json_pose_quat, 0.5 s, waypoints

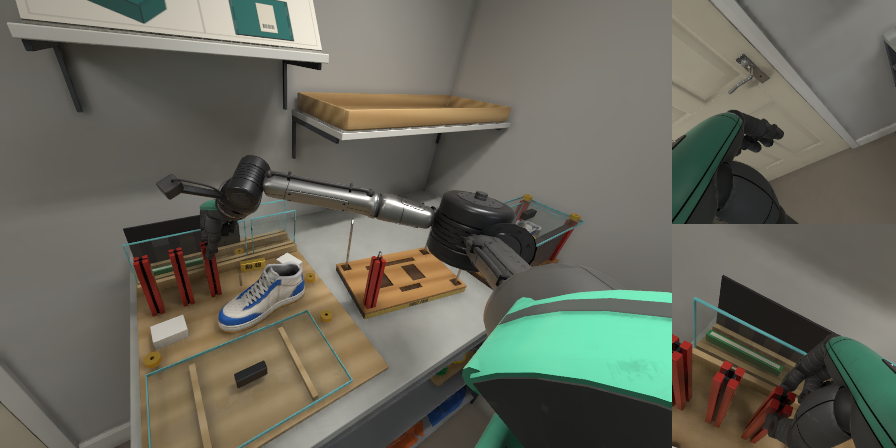R 621 -192 134, 7 24 -97, 99 -17 3, 6, tips 15 31 124, 16 60 125, 6 44 72, -10 41 63, -21 39 57. L 445 286 370, 0 1 -100, -100 0 0, 96, tips 15 12 123, 21 -106 124, 4 -106 125, -13 -107 122, -28 -104 102. Base. Head -42 26. Camera 128 -61 493, 61 -60 -52, -66 -75 9
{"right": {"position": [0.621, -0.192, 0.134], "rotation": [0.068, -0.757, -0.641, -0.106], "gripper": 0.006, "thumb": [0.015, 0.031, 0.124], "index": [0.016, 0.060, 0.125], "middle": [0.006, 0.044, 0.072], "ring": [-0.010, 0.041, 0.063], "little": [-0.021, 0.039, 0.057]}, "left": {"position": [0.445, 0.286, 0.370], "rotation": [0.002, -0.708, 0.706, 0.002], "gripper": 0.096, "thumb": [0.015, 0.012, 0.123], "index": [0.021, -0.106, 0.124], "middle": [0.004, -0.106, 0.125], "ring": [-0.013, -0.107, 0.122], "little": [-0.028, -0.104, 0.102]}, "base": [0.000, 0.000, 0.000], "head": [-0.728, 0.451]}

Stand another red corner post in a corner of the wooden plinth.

{"right": {"position": [0.616, -0.202, 0.188], "rotation": [0.068, -0.759, -0.638, -0.110], "gripper": 0.000, "thumb": [0.017, 0.053, 0.116], "index": [0.019, 0.041, 0.117], "middle": [0.006, 0.044, 0.066], "ring": [-0.010, 0.041, 0.058], "little": [-0.021, 0.039, 0.054]}, "left": {"position": [0.445, 0.286, 0.371]}}
